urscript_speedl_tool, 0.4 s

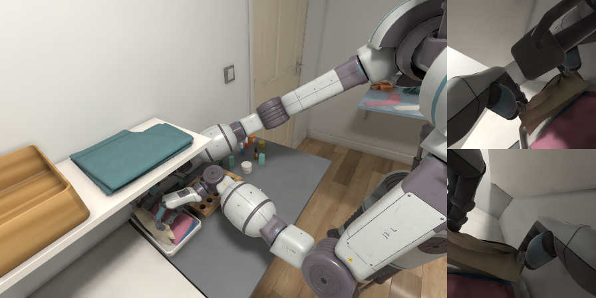R -414 644 582, -52 79 -33, -67 -61 -42, 0, tips 21 50 152, 25 71 154, 6 68 154. L -280 642 478, -51 79 -34, 66 61 44, 0, tips 20 -50 152, 31 -65 156, 6 -66 152. Base. Camera 755, -5 57 82, 100 9 0

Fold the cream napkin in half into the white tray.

speedl(in_tool([-0.013, -0.061, 0.013, 0.05, 0.01, 0.01]), a=5) # right
rq_move(255) # right
set_thumb([0.000, 0.000, 0.000]) # right
set_index([0.000, 0.000, 0.000]) # right
set_middle([0.000, 0.000, 0.000]) # right
speedl(in_tool([0.013, 0.062, 0.015, -0.05, 0.00, 0.00]), a=5) # left
rq_move(255) # left
set_thumb([0.000, 0.000, 0.000]) # left
set_index([0.000, 0.000, 0.000]) # left
set_middle([0.000, 0.000, 0.000]) # left
set_base([0.000, 0.000, 0.000])
